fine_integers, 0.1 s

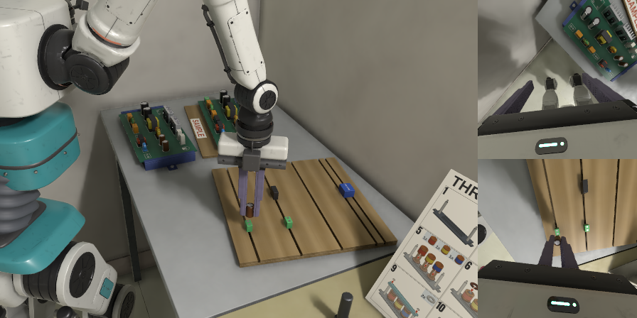R 73 -528 80, -1 0 -100, 11 -99 0, 16. L 345 22 176, 0 1 -100, 0 -100 -1, 128. Base. Camera -607 -643 643, 82 17 -54, 23 -97 3
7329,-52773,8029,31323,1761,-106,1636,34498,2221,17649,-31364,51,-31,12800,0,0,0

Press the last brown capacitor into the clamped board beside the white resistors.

12835,-49638,8335,31244,3238,-32,37,34539,2193,17631,-31370,54,-16,12800,0,-2,-1
